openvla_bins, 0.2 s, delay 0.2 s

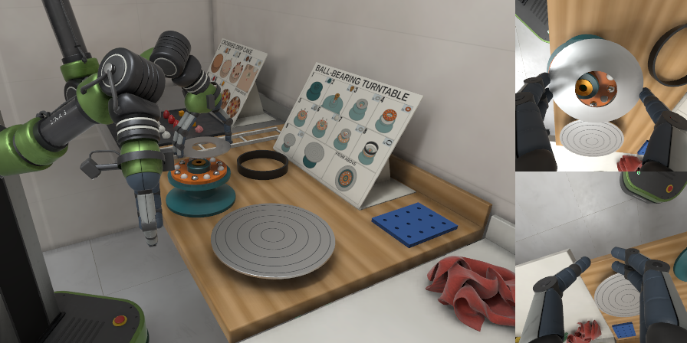R -170 91 644, 0 89 45, -26 -44 86, 29, tips 0 -24 146, 12 23 147, -12 23 147. L -126 -66 990, 0 89 45, 83 -25 50, 122, tips 0 64 145, 12 -75 144, -12 -75 144. Base. Camera 522, 0 -89 -45

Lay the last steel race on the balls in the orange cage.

128 128 128 128 128 128 60 128 128 128 128 128 128 128 128 128 127 132 128 128 130 129 217 128 128 128 128 128 128 128 128 128 128 128 128
